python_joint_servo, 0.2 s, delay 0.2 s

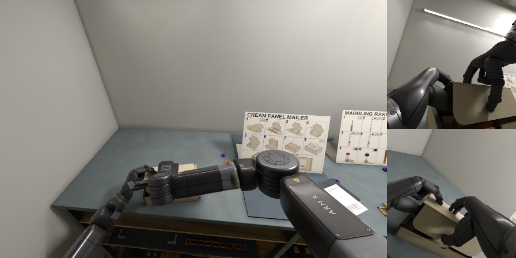R joints 76 2 -100 95 23 -85 97, 467 115 125, 25 2 -97, 96 9 25, 62, tips 14 7 124, 24 84 125, 6 85 126, -10 40 66, -21 39 59. L joints 0 27 -13 92 -23 26 91, 492 173 120, 54 -80 -27, -66 -20 -72, 3, tips 13 -37 123, 23 -53 123, 8 -56 124, -10 -43 56, -22 -42 51. Torso joints 380. Base. Head 0 35. Camera 80 2 650, 82 0 -57, 0 -100 0
right.servo_j([1.324, 0.029, -1.739, 1.657, 0.401, -1.488, 1.688])
right.gripper.move(0.062)
right.move_thumb(0.014, 0.007, 0.124)
right.move_index(0.024, 0.084, 0.125)
right.move_middle(0.006, 0.085, 0.126)
right.move_ring(-0.010, 0.040, 0.066)
right.move_little(-0.021, 0.039, 0.059)
left.servo_j([0.001, 0.475, -0.220, 1.604, -0.398, 0.451, 1.596])
left.gripper.move(0.003)
left.move_thumb(0.013, -0.037, 0.123)
left.move_index(0.023, -0.053, 0.123)
left.move_middle(0.008, -0.056, 0.124)
left.move_ring(-0.010, -0.043, 0.056)
left.move_little(-0.022, -0.042, 0.051)
torso.move(0.380)
base.move(0.000, 0.000, 0.000)
head.move(0.001, 0.609)

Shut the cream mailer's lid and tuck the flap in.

right.servo_j([1.322, 0.029, -1.742, 1.655, 0.393, -1.485, 1.692])
right.gripper.move(0.044)
right.move_thumb(0.015, 0.016, 0.125)
right.move_index(0.023, 0.080, 0.125)
right.move_middle(0.006, 0.081, 0.125)
right.move_ring(-0.010, 0.040, 0.064)
right.move_little(-0.021, 0.040, 0.057)
left.servo_j([0.005, 0.478, -0.223, 1.606, -0.397, 0.447, 1.600])
left.gripper.move(0.004)
left.move_thumb(0.013, -0.036, 0.123)
left.move_index(0.023, -0.054, 0.124)
left.move_middle(0.008, -0.058, 0.124)
left.move_little(-0.022, -0.041, 0.052)
